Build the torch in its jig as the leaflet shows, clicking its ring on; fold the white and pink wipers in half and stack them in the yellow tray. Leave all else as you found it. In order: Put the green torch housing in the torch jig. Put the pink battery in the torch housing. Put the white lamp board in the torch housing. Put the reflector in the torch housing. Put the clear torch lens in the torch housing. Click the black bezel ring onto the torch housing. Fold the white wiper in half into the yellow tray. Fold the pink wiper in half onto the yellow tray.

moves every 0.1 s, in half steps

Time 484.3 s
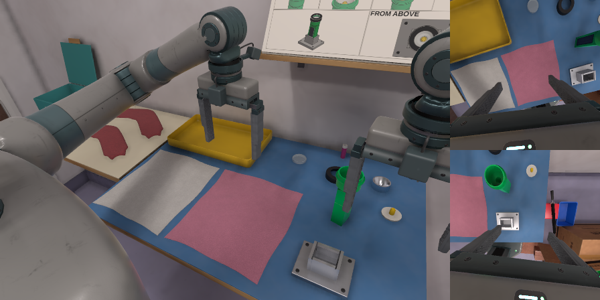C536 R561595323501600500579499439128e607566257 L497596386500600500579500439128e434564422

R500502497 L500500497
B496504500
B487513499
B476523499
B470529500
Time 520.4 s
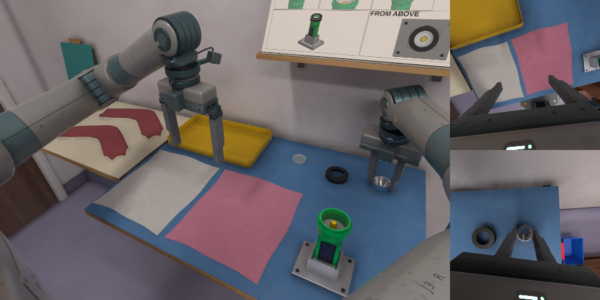C536 R597636390515597516574500433043e574568293 L476596384500600500579500438128e412565420

R500500497501500499490
R500500497500500500490
R500502497500500500490
hold
hold
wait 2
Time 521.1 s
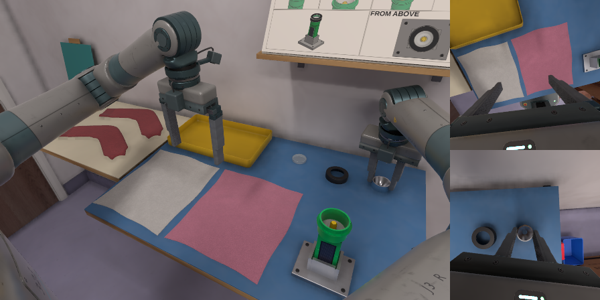C536 R597636390516597517574500433043e574568293 L476596384500600500579500438128e412565420

R483490478
R464476457
R447458435
R436444423
R429428419
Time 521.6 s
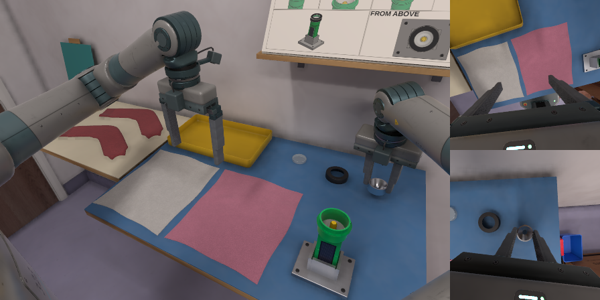C536 R590630382517597517574499433043e578565283 L476596384500600500579500438128e412565420

R428414417
R426404418
R428400417498498504500
R428400417
R428400417
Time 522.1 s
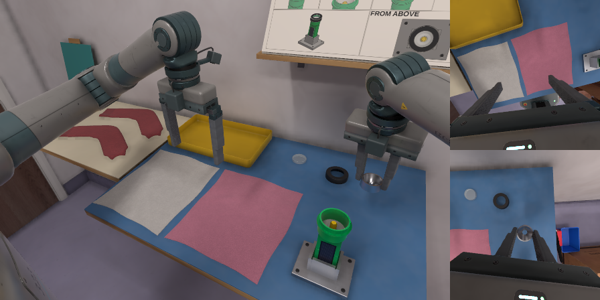C536 R574609365515597518575500434043e583556269 L476596384500600500579500438128e412565420

R425400417
R425402414e498436477
R419412411
R416428404
R409458399
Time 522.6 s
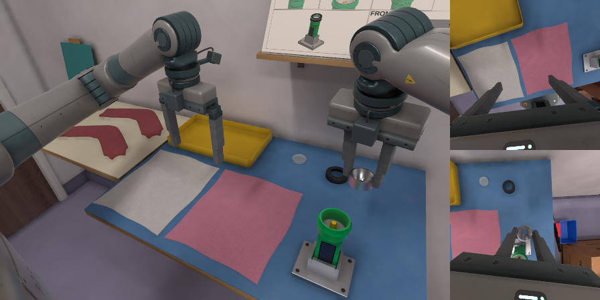C536 R557591348515597518575500434043e584545259 L476596384500600500579500438128e412565420

R408484395
R416506404
R429516419
R453514445
R475510469
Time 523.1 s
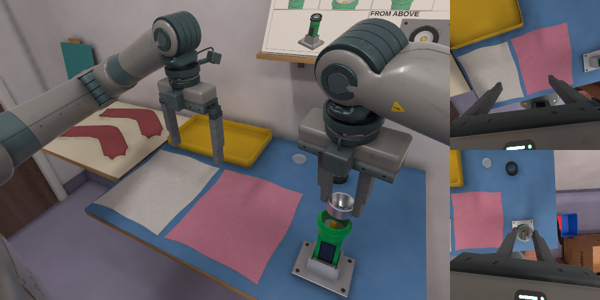C536 R543591332515597518575500434043e585544252 L476596384500600500579500438128e412565420

hold
hold
hold
hold
R497512500
R496522501e497498527
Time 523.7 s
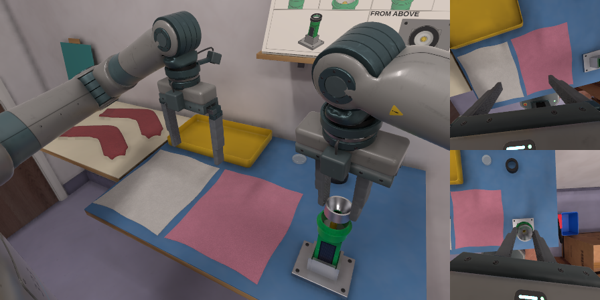C536 R542593331515597517575500434043e585544252 L476596384500600500579500438128e412565420

R497522500
R499514499
hold
hold
hold
R501508499
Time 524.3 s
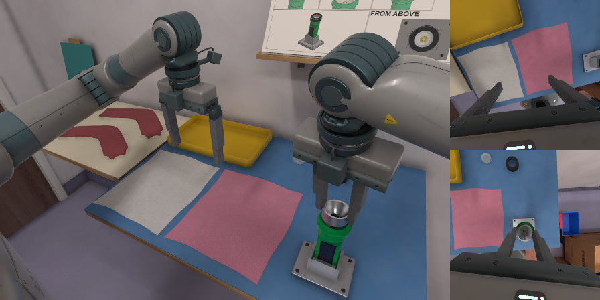C536 R541595332515597517575500434043e585545252 L476596384500600500579500438128e412565420

R503516497
R503524497
R502526496
hold
R500510497
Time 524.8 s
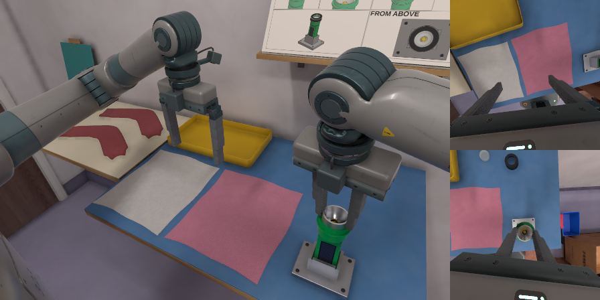C536 R542598332515597517575500434043e585547252 L476596384500600500579500438128e412565420

hold
hold
hold
R501502499500500500514
R501502499500500500510
hold
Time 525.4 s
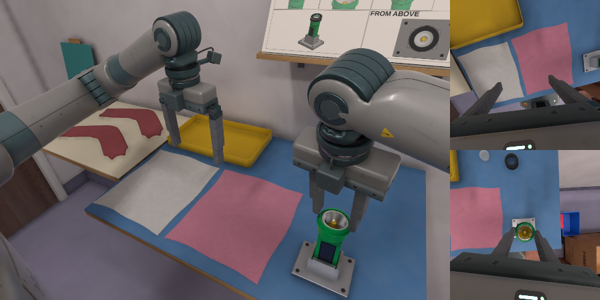C536 R542599332515597517575500434053e585547252 L476596384500600500579500438128e412565420

hold
R500492497
R500474497
R500466497
hold
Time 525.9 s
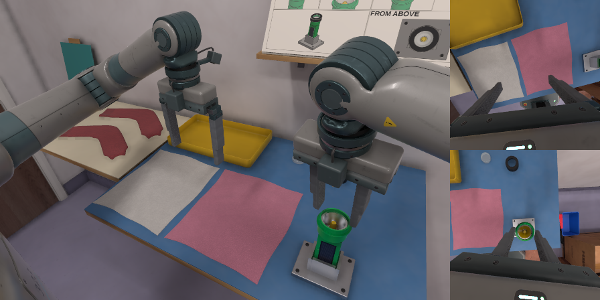C536 R541595332515597517575500434053e585545253 L476596384500600500579500438128e412565420

R502488496
hold
hold
hold
R500500524500498500506
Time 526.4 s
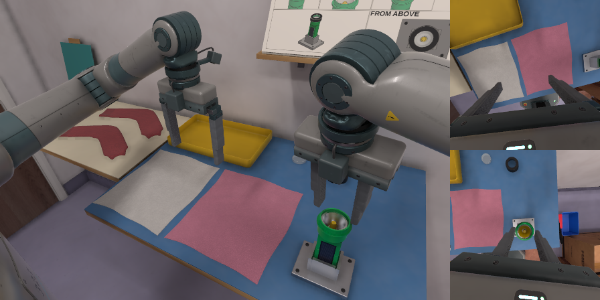C536 R542594332515597517575500434053e585545253 L476596384500600500579500438128e412565420

R502500552500496500515
R500506586500494500500
R499516609500492500500e477498612
R500528619501492499500e473502616
R501538623501490499500
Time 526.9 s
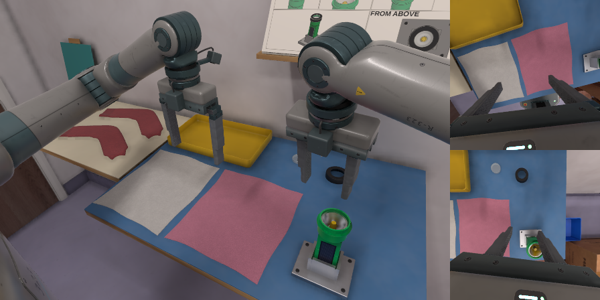C536 R542596351514598517578500437068e583545267 L476596384500600500579500439128e412565420

R501552620503490500500
R500562616503490500500
R501568615503492500500
R500570613503492497500
R500570613503492497500
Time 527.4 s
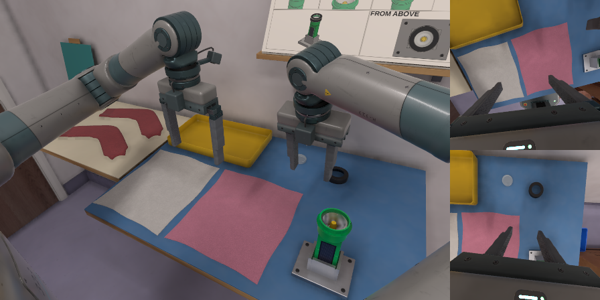C536 R542607373512598517581500442068e577551286 L476596384500600500579500438128e412565420

R499572612503492497500
R500572613503492500500
R500574613503492500500
R502572612503490500500
R500572610504490499500
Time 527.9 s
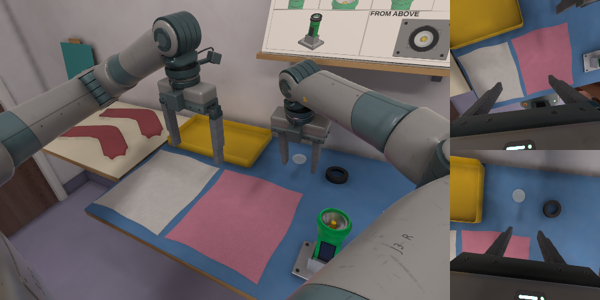C536 R542621396511598518585500447068e568559303 L476596384500600500579500438128e412565420

R501564602503492497500
R500556586503494497500
R500538559
hold
hold
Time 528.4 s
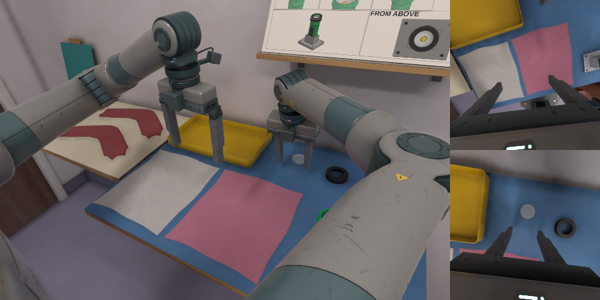C536 R542632413511598519587500450068e558565315 L476596384500600500579500438128e412565420

hold
hold
hold
R512510516
R522518534
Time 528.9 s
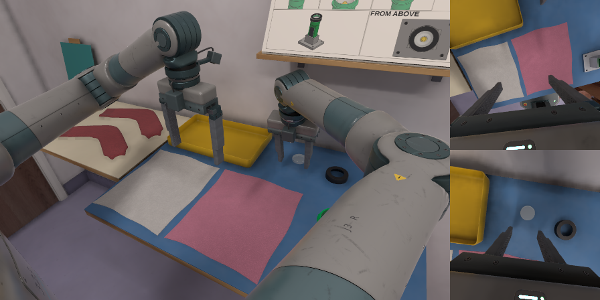C536 R542632413511597520587500450068e557565316 L476596384500600500579500438128e412565420

R532526550
R534528558
R534528558
R533526554503498500500
R524518535
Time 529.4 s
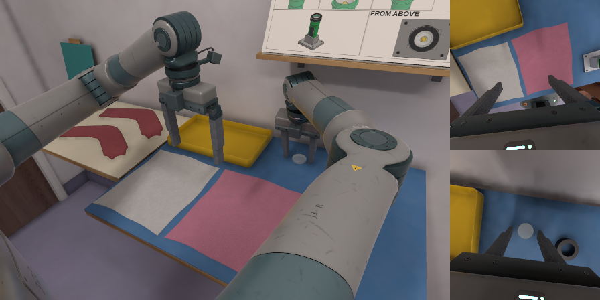C536 R549638426510598519587501450068e547568325 L476596384500600500579500439128e412565420

R513510518
R506504503501500499500
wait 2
R500500497
hold
R500500497500500500460
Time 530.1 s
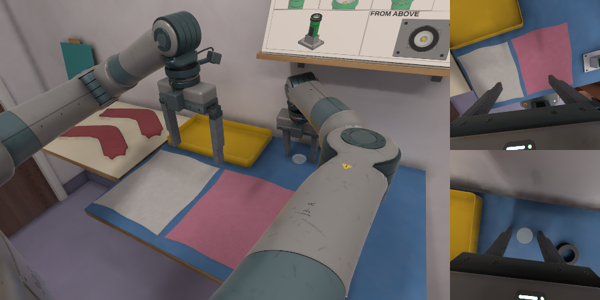C536 R550638427511597520587500451068e545569327 L476596384500600500579500438128e412565420

R500500497500500500460
R500500497500500500460
R499500496500500500460
R499500496500500500490
R499500496500500500490
R500500497500500500490
hold
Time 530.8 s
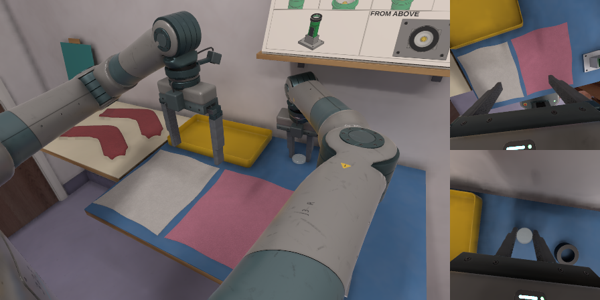C536 R550638427511597520587500451043e544569327 L476596384500600500579500438128e412565420

hold
hold
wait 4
R497500494
hold
hold
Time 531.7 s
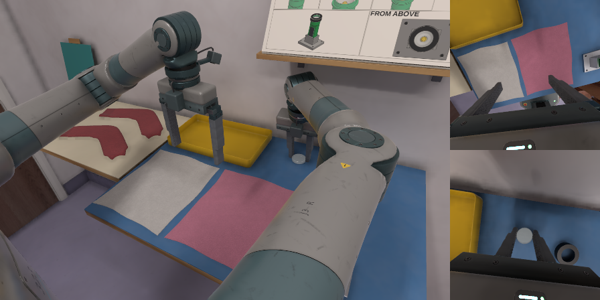C536 R550638427511597520587500451043e544569327 L476596384500600500579500438128e412565420

hold
hold
R487494471
R474486445
R467472416
R468458396
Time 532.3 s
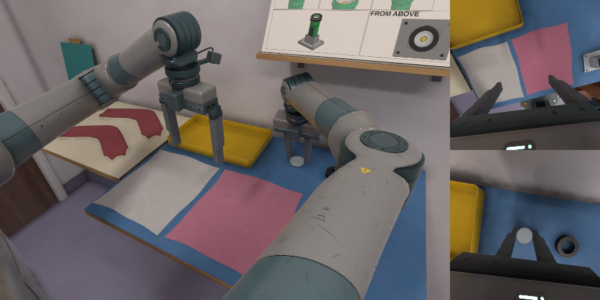C536 R547636421512597520587500451043e552567321 L476596384500600500579500438128e412565420

R476444384
R485434376
R492426372
R498422370499500501500
R498422370
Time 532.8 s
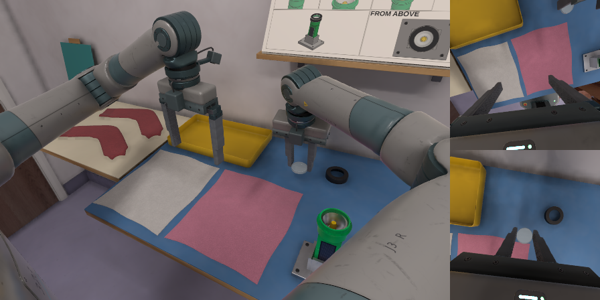C536 R544623398512597521587500451043e568560302 L476596384500600500579500438128e412565420

R499422371
R499422371
R499422371
R499424371
R499422371
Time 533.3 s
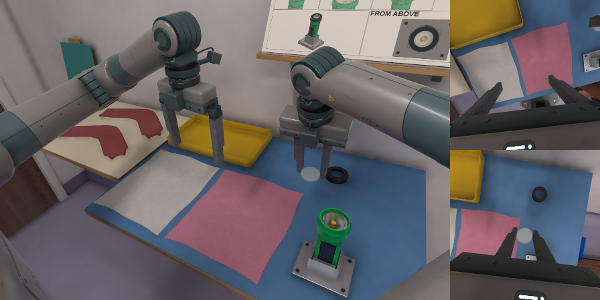C536 R543607372512597521587500451043e578552282 L476596384500600500579500438128e412565420

R501424370
R499428368
R500446363
R498466361e517474409
R501490373
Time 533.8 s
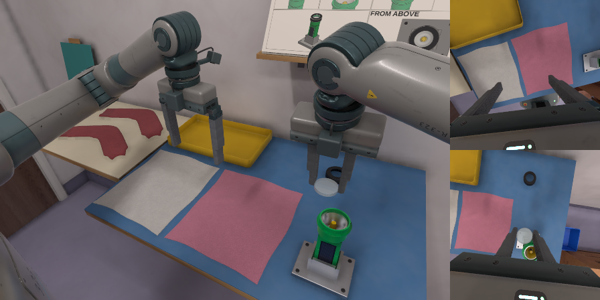C536 R543594346512597521587500451043e584546261 L476596384500600500579500438128e412565420

R501508397
R501512432
hold
hold
hold
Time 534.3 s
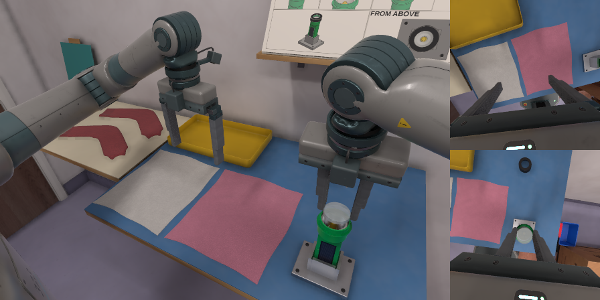C536 R542595333511597520587500451043e586546250 L476596384500600500579500438128e412565420

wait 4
R501502499
hold
hold
hold
R501510499
R500518500
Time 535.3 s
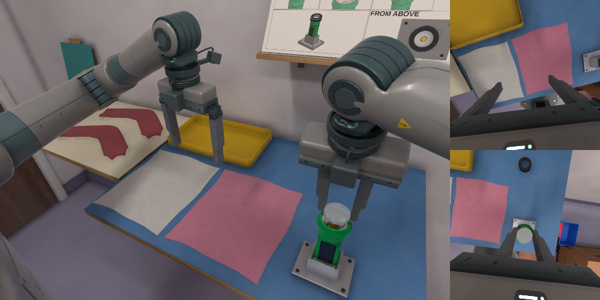C536 R543595333511597520587500451043e586546250 L476596384500600500579500438128e412565420

R500522500
R500522500
R501516499
hold
hold
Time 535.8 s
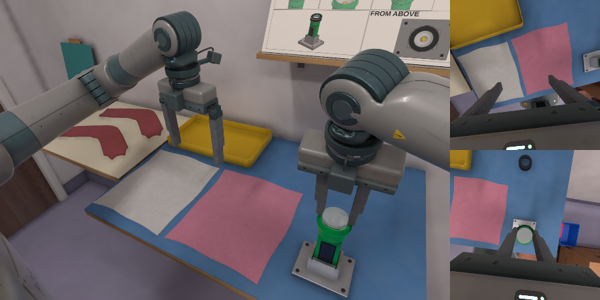C536 R543599333511597520587500451043e586548250 L476596384500600500579500438128e412565420

hold
R500502497500500500514
R500502497500500500511
hold
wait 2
R502490496
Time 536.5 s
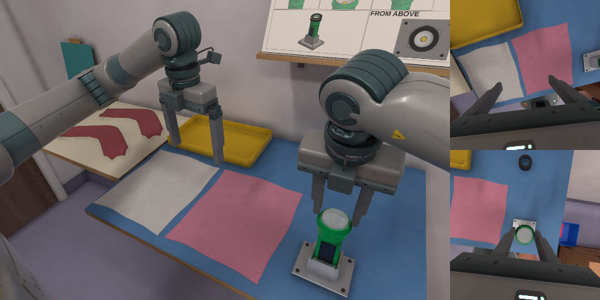C536 R542599333511597520587500451054e586548250 L476596384500600500579500438128e412565420

R502478496
R501470499
R501470499
R501480499
hold
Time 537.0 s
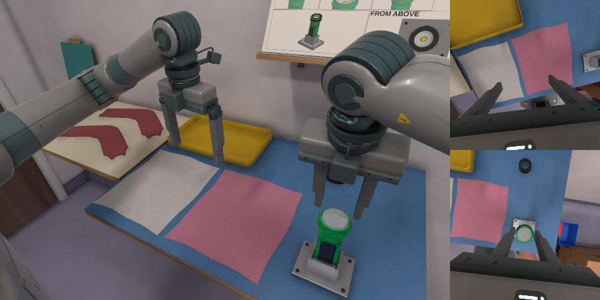C536 R543594333511597520587500451054e585546250 L476596384500600500579500438128e412565420

hold
hold
hold
R510516523499500501508
R520532552499500501519
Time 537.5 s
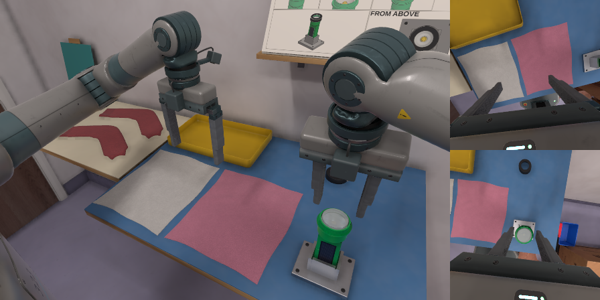C536 R543594335511597520587500450072e585546251 L476596384500600500579500438128e412565420

R533550584497500503500e490518584
R540562601497500503511e485520597
R544570611496500501500
R545574613496500501503
R545578613496500501500
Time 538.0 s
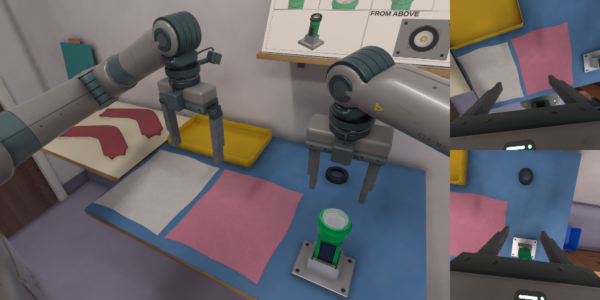C536 R552607356509598515587500450086e584551266 L476596384500600500579500439128e412565420

R544580611497500503500
R543584610499500501500
R543588607499500501500
R543590607497500500500
R542590603497500500500
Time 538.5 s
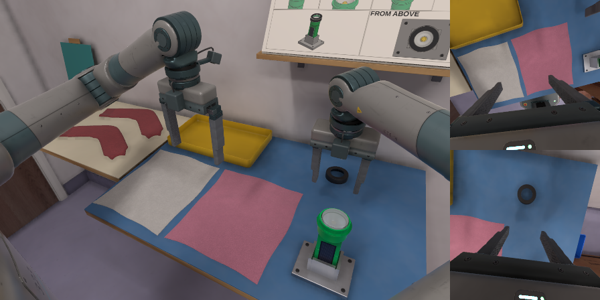C536 R560624379506599512587500450086e578560284 L476596384500600500579500439128e412565420

R536584594497500500500
R531570579
R522546551500500500500
R513524526
hold
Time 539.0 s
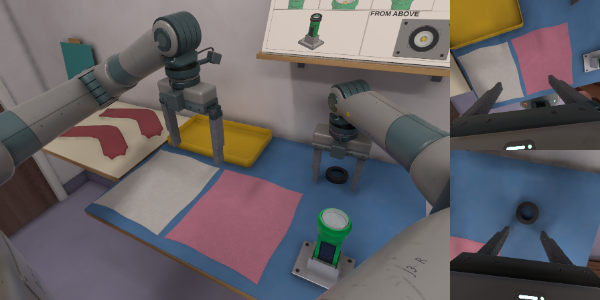C536 R565635391506599510587500450086e571566298 L476596384500600500579500439128e412565420

hold
hold
hold
hold
R508506512
R517510528
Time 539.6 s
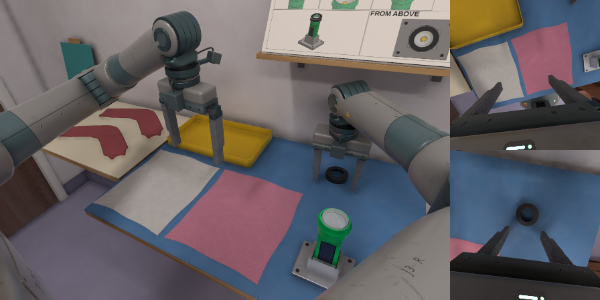C536 R566635393506599510587500450086e571567298 L476596384500600500579500438128e412565420

R523514541
R526516547
R526516547503502500500
R523514541
R517510528
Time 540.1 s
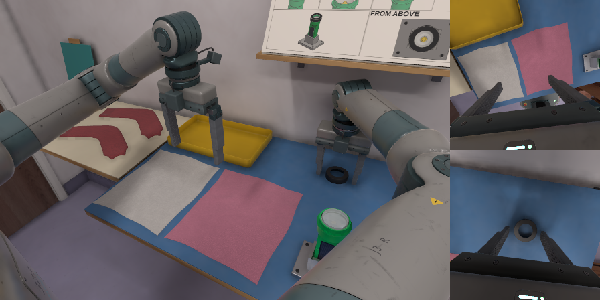C536 R571638401505599510587501450086e564568307 L476596384500600500579500439128e412565420

R509504513501500499500
R504502504
hold
hold
hold
R500500497500500500460
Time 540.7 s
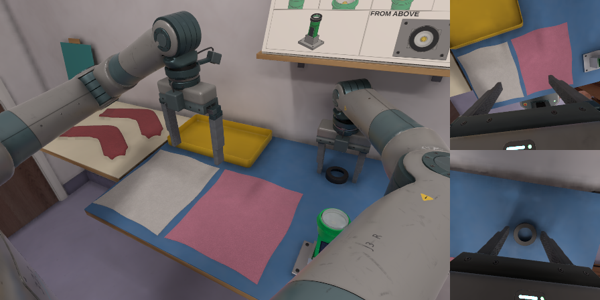C536 R572638403506599511587500450086e563568309 L476596384500600500579500438128e412565420

R500500497500500500460
R500500497500500500460
R500502497500500500490
R500502497500500500490
R500500497500500500490
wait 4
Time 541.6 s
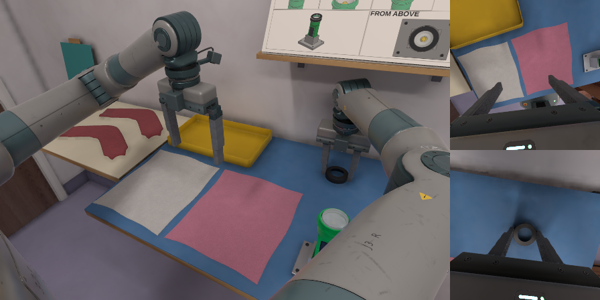C536 R572638403506599511587500450060e563568310 L476596384500600500579500438128e412565420

R487494474
R473486449
R461472422
R455456406
R456436397
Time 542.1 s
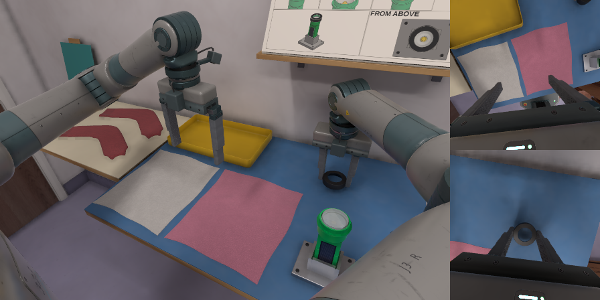C536 R566633392507599512587500450060e570566299 L476596384500600500579500438128e412565420

R457422396
R460412396
R461406395
R461406395
R463404393
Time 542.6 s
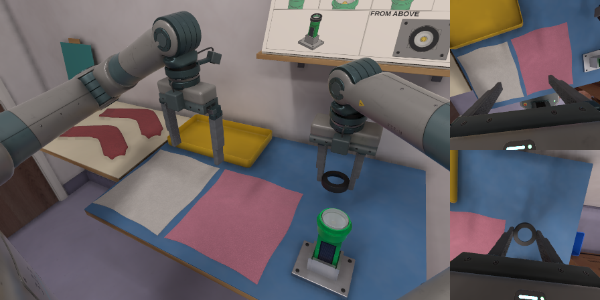C536 R558617374507599512587500450060e579558282 L476596384500600500579500438128e412565420

R461404395e515440448
R461404395
R461406395
R460412390
R459430383
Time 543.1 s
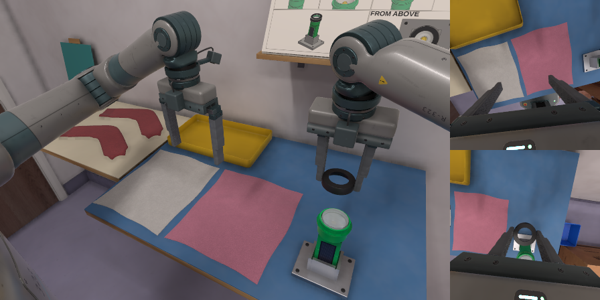C536 R549596351507599512587500450060e583547268 L476596384500600500579500438128e412565420

R457454377
R460480388
R465502405
R478508437499498501500
hold
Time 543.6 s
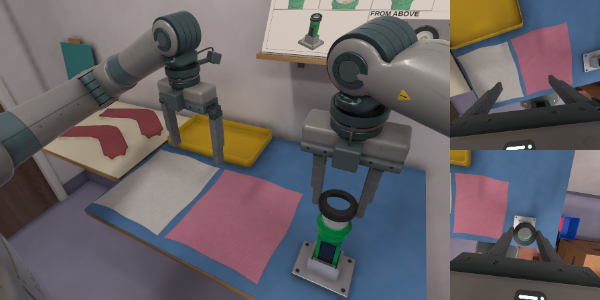C536 R542593332507599511587500450060e585545254 L476596384500600500579500438128e412565420

hold
hold
hold
R501516499e496494522
R501528499
R501538499
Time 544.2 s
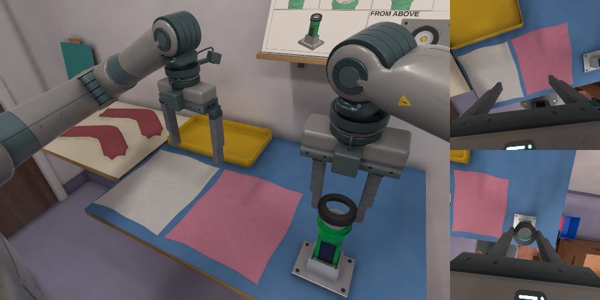C536 R542595332506599511587500451060e585546253 L476596384500600500579500438128e412565420

R501538499
R501534499
R500530497
R500526497
R500524497
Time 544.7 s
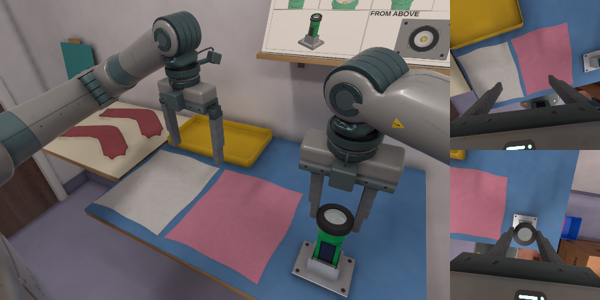C536 R542601332506599511587500451060e586549253 L476596384500600500579500438128e412565420

R500522497
hold
R502524496
hold
hold
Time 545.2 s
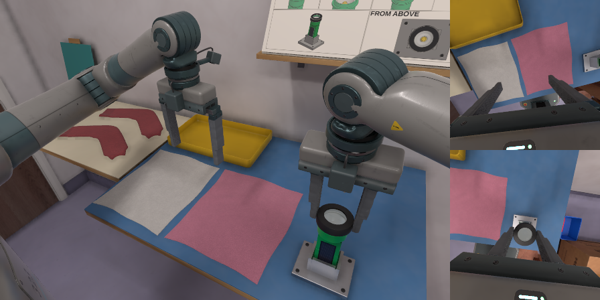C536 R542601332507599512587500450061e586549253 L475596384500600500579500438128e412565420

R502512496
R502502496
R502492496
R499484496
R499482496
hold
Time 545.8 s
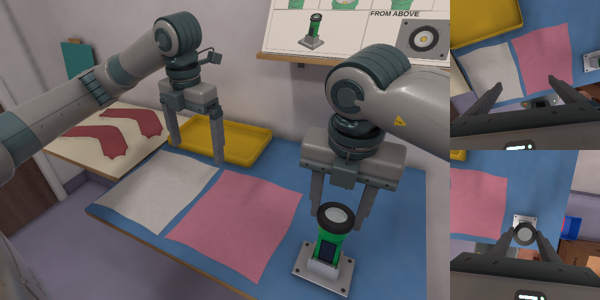C536 R542599332506599511587500451060e586549253 L476596384500600500579500439128e412565420

hold
hold
hold
R500512497
R500520497
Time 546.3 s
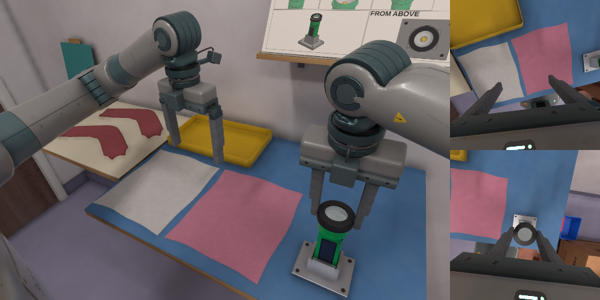C536 R542599332506599511587500451060e586548253 L476596384500600500579500438128e412565420

R500520497
hold
hold
hold
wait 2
R502504496500500500514
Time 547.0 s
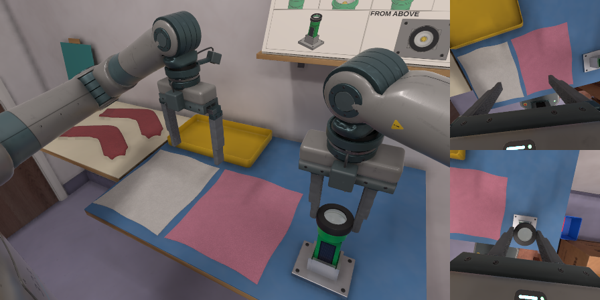C536 R542601332506599511587500451060e586549253 L476596384500600500579500438128e412565420

hold
hold
R500502497
R500490497
R500472497
R500454497e492464526
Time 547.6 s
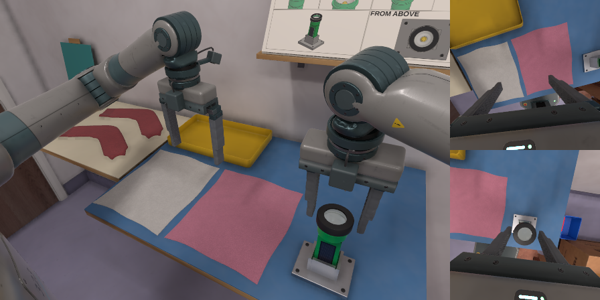C536 R542600332506599511587500451074e586549253 L476596384500600500579500438128e412565420

R501446499e492458524
R500452497
hold
hold
hold
